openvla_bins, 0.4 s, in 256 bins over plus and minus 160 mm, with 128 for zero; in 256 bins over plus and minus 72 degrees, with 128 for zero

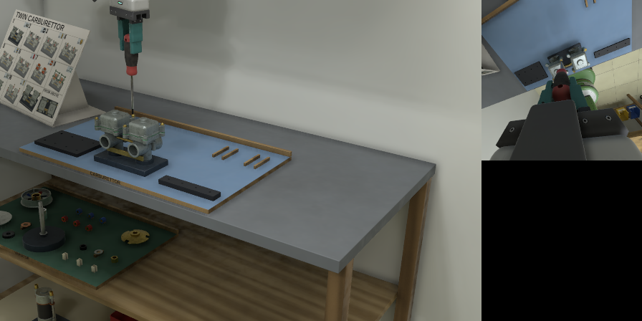R -267 -276 1644, -3 92 40, 70 30 -65, 31. Base. Camera 705, 2 -92 -39

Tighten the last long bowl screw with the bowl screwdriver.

128 128 129 130 48 93 59 128 128 128
